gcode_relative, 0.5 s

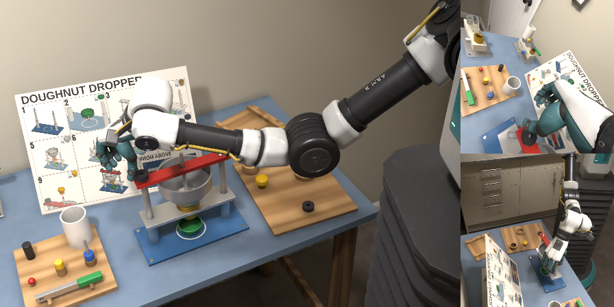R 641 -298 217, 0 1 -100, 82 -58 0, 46, tips 24 16 124, 21 76 125, 4 77 126, -13 77 122, -28 79 110. Base. Camera 448 649 1000, -3 -78 -63, -99 9 -5

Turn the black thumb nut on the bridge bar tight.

G91 G1 X-24.9 Y20.4 Z0.6 A0.1 B0.1 C0.0 S44.7
M100 (thumb) -5.6 -1.5 -0.3
M100 (base) 0.1 -0.5 -0.1
